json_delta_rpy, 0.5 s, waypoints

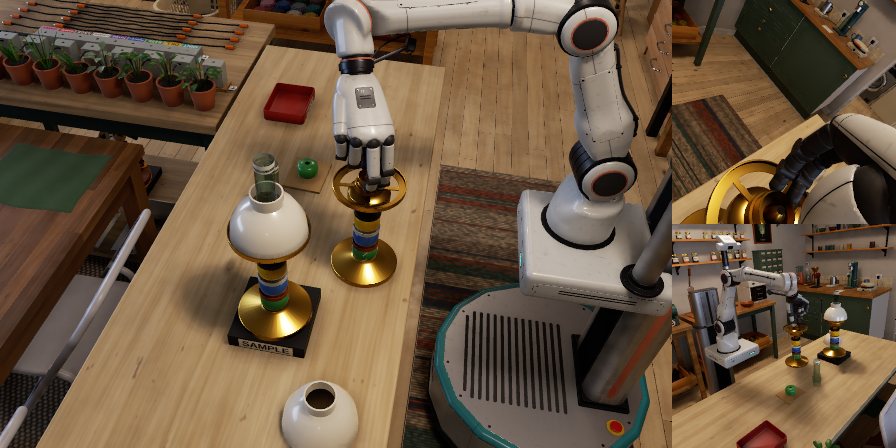R 543 192 266, 1 0 -100, -36 93 0, 41, tips 21 36 177, 34 98 178, 8 98 178, -15 61 80, -31 60 72. Base. Camera 459 1119 1052, 11 -70 -71, -98 -18 2

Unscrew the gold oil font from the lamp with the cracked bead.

{"arm": {"position": {"x": 0.6, "y": 1.8, "z": 0.7}, "rotation": {"roll": -0.1, "pitch": 1.0, "yaw": 11.5}, "grip": 0.33, "thumb": {"thumb_x": -0.1, "thumb_y": -3.2, "thumb_z": 0.1}, "index": {"index_x": -0.2, "index_y": 2.6, "index_z": 0.1}, "middle": {"middle_x": 0.0, "middle_y": 2.7, "middle_z": 0.1}, "ring": {"ring_x": -0.3, "ring_y": 0.5, "ring_z": -0.4}, "little": {"little_x": 0.6, "little_y": -0.1, "little_z": 0.0}}, "base": {"forward": 0.1, "left": 0.1, "turn_left": 0.0}}
